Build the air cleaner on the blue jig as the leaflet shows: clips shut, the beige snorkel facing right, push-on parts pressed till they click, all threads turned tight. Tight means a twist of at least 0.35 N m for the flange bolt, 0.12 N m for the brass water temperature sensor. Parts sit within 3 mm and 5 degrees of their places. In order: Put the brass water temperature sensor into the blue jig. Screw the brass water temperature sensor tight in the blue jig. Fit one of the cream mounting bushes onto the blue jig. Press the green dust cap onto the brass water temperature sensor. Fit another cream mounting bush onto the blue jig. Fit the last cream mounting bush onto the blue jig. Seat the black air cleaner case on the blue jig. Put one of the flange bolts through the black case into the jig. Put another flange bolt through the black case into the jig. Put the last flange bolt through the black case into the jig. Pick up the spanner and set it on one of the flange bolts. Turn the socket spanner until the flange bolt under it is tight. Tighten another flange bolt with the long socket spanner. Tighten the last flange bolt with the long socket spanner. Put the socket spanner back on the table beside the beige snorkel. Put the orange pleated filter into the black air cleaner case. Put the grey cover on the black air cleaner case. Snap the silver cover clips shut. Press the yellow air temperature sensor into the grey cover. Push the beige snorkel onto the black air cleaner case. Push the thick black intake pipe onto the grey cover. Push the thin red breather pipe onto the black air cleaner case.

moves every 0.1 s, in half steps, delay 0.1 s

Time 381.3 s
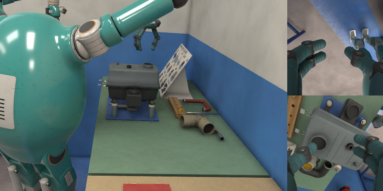C518 R507556601496600498417495444060t500461646i512538646m488538647e528496530 L383557657496600502577504437030t500524646i512477646m488477646e316517636

hold
hold
hold
R520508508497530506500
R540516516493558513500
R546518518491568516500
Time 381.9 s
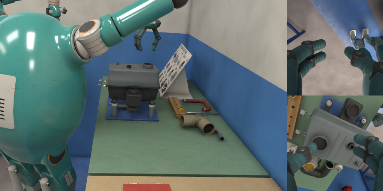C518 R509557601494600498413494452060t500461646i512538646m488538647e528496530 L383557658496600502577504436030t500524646i512477646m488477646e317517636

R546518518489570514500
R544518517488568513500
R544518517488568513500e501508520
R546518518485568513500
R547518520482568513500
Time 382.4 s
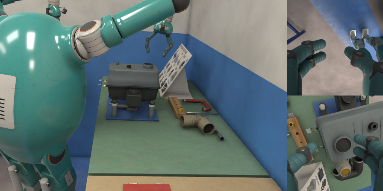C518 R521562606478597496403479515060t500461646i512538646m488538647e529500534 L383557658496600502577504436030t500524646i512477646m488477646e317517636

R547518517479566513500
R546518518479566513500
R544518517476564513500
R544518517474564514500
R547520520472564512500
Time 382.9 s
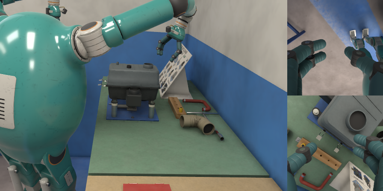C518 R533567611463593496435477573060t500461646i512538646m488538647e529505544 L383557658496600502577504436030t500524646i512477646m488477646e317517636

R549526518471560511500
R543550516471556511500
R533572515475550509500
R526582511480536506500
R520580508486524506500
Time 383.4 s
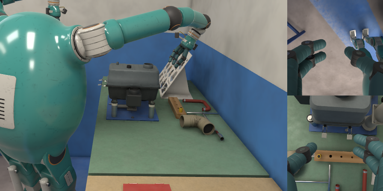C518 R544576615451587495482495598060t500461646i512538646m488538647e527520560 L383557658496600502577504436030t500524646i512477646m488477646e317517636

R513580507489520503500
R500586506490516502500
R492576503493512502500
R494546500
R499512499500502500500
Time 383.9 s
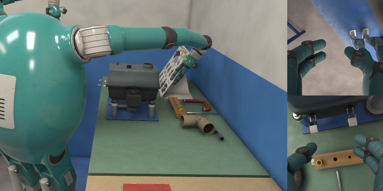C518 R546600617446584495504508600060t500461646i512538646m488538647e525540567 L383557658496600502577504436030t500524646i512477646m488477646e317517636

hold
hold
R489518500
R479534499499500501500
R473534497
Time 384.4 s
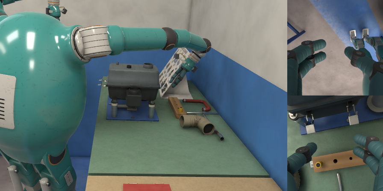C518 R545603617446584496505508600060t500461646i512538646m488538647e526539566 L383557658496600502577504436030t500524646i512477646m488477646e317517636

R474524498
R484502499e504476493
R493482499
R494472500
R490474499
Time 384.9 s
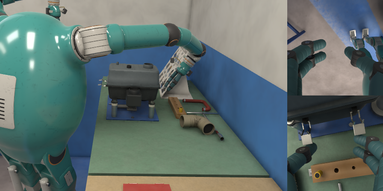C518 R540606616445584495505509599060t500461646i512538646m488538647e528534563 L383557658496600502577504436030t500524646i512477646m488477646e317517636

R486476498
R483476498
R482476499
R482480499
R489488498
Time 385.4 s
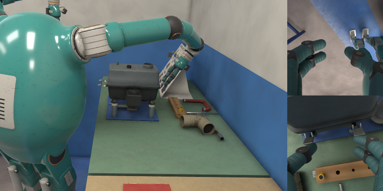C518 R536600616445584496505509599060t500461646i512538646m488538647e529527559 L383557658496600502577504436030t500524646i512477646m488477646e317517636

hold
hold
hold
R511460502503494497500
R517418502508486494500
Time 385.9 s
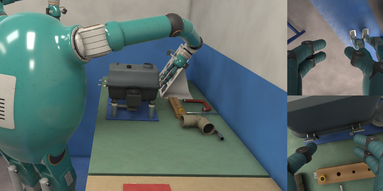C518 R534598616445584495505509599060t500461646i512538646m488538647e529525558 L383557658496600502577504436030t500524646i512477646m488477646e317517636

R489398500517470488500
R452402496523456481500
R432416494528444477500
R423436494526436475500
R419462493522434474500
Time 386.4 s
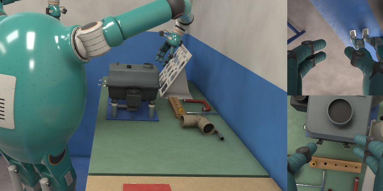C518 R526573615462592495467491594060t500461646i512538646m488538647e528507549 L383557658496600502577504436030t500524646i512477646m488477646e317517636

R415480494522432474500
R416490493519432474500
R419494493513432474500
R418494494512430473500e469462512
R419496495509430473500
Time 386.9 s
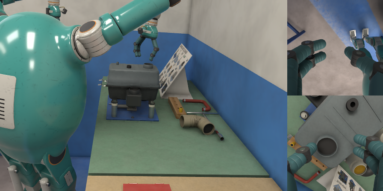C518 R506569614487599496419492558060t500461646i512538646m488538647e524495544 L383557658496600502577504436030t500524646i512477646m488477646e317517636

R419498493502430472500
R419500493496432472500
R419500493493432472500
R421500494492432473500
R421502494488432472500
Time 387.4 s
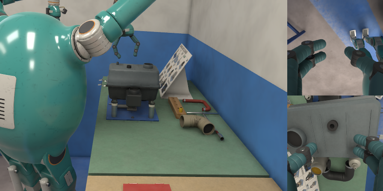C518 R483568612518598498402518489060t500461646i512538646m488538647e512486553 L383557658496600502577504436030t500524646i512477646m488477646e317517636

R419504493481432471500
R418506494478434471500e407482561
R419508493478436471500
R416512493474438470500
R413524493471440470500
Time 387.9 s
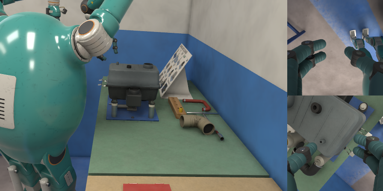C518 R461569610545589501436533430060t500461646i512538646m488538647e490481568 L383557658496600502577504436030t500524646i512477646m488477646e317517636

R422550492468442470500
R435578493468446473500
R443598496471456475500
R455608496474466478500
R476604496481474485500
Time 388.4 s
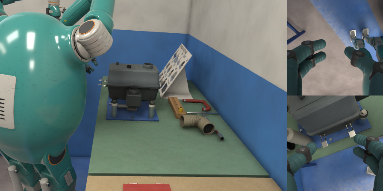C518 R443588609566575504485518403060t500461646i512538646m488538647e461493586 L383557658495600502577504436030t500524646i512477646m488477646e317517636

R496590499487482490500
R504552501493490496500
R503518500
hold
hold
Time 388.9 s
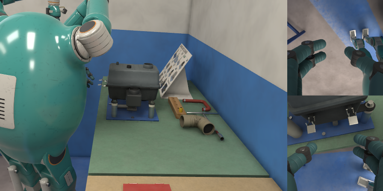C518 R442603608570571505497510401060t500461646i512538646m488538647e451508593 L383557658496600502577504436030t500524646i512477646m488477646e317517636

R514514502
R530528503
R533530503
R530522503
R518502501
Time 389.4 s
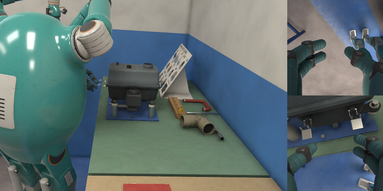C518 R447608609570571505497510401060t500461646i512538646m488538647e454510594 L383557658496600502577504436030t500524646i512477646m488477646e317517636

R508482500
R504472501
R510472501
R513474501
R516476501
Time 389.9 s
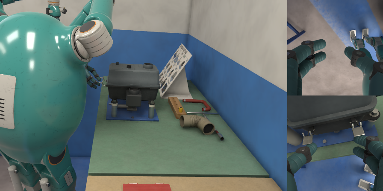C518 R450603609570572506497510401060t500461646i512538646m488538647e457507593 L383557658496600502577504436030t500524646i512477646m488477646e317517636

R516478501
R516480501
R510486501
hold
R500500500
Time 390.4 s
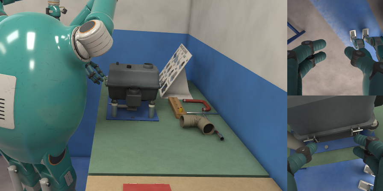C518 R454598609570571506497510401060t500461646i512538646m488538647e461502591 L383557658496600502577504436030t500524646i512477646m488477646e317517636

hold
R497494500500502500500t500504500i500496500m500496500
R483464498501504501500t500512500i500488500m500488500e491474486
R473432497504506504500t500512500i500488500m500488500
R498408496510510507500t500508500i500492500m500492500
R535396495514518511500t500510497i500492498m500492498
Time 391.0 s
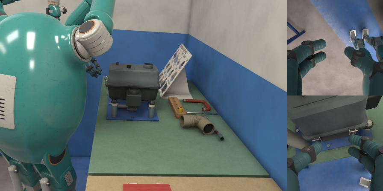C518 R451591609569572505495512401042t500470646i512529647m488530647e460496588 L383557658496600502577504436030t500524646i512477646m488477646e317517636

R559396495519524515500t500503500i500497500m500496500
R571406495523530516500t500510497i500493498m500492498
R589432493526538519500t500520492i500484495m500484495
R607458491526542522500t500503500i500497500m500497500
R619478491528548523500t500492503i500505502m500505502e616492412
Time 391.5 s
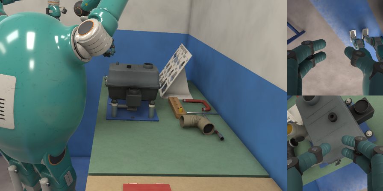C518 R469565607557582504463529412009t500488640i512515643m488515644e484480569 L383557658496600502577504436030t500524646i512477646m488477646e317517636

R623488489529552525500e608506409
R621494491528554526500e601518408
R623496489525556526500t500497501
R620498489521556525500
R621498491521558525500
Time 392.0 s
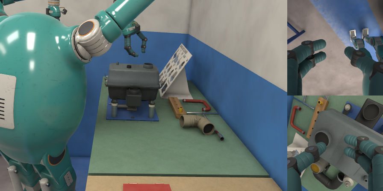C518 R499563605539592502423533445029t500477645i512523646m488522646e513483545 L383558658496600501577504436030t500524646i512477646m488477646e317518637

R621506491516560524500
R624510491513560524500
R621514491512556522500
R616524491508552521500
R593554492505546518500
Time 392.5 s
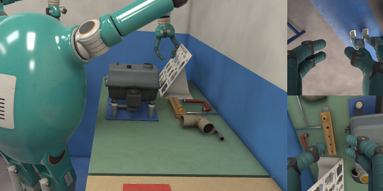C518 R535566602515599500401515505030t500476645i512523646m488523646e528495528 L383557658496600502577504436030t500524646i512477646m488477646e317518637

R571586495505538515500
R549604497503528511500
R541614497502522507500
R535616498500518506500
R532614498500518506500
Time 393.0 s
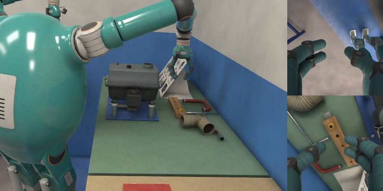C518 R551591600502600499406503534030t500476645i512523646m488523647e534507531 L383557658496600502577504436030t500524646i512477646m488477646e317518637

R527608498502514504500
R518594498501508501500
R508554500501504501500
R503518500
R500500500
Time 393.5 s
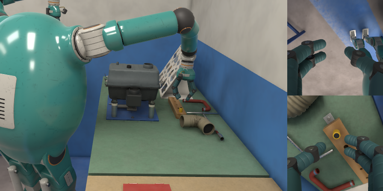C518 R556613599499600499410499543030t500476645i512523646m488523647e536518538 L383557658496600502577504436030t500524646i512477646m488477646e317518637

hold
R500504500
R501528501
R501554501501500499500
R500558500
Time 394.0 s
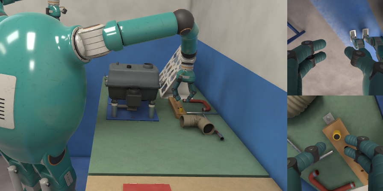C518 R556618599499600500410499543030t500476645i512523646m488523647e536519539 L383557658496600502577504436030t500524646i512477646m488477646e317518637

R499546501
R499534501
R500526500
R500514500
hold
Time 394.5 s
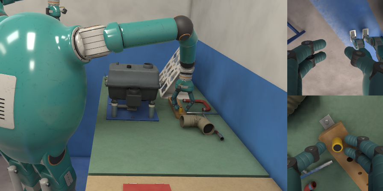C518 R556628599500600500410500543030t500476645i512523646m488523647e537525542 L383557658496600502577504436030t500524646i512477646m488477646e317518637

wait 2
Rt500505500i500496500m500495500
hold
Rt500505500i500496500m500495500
Rt500505500i500496500m500495500
Rt500505500i500496500m500495500
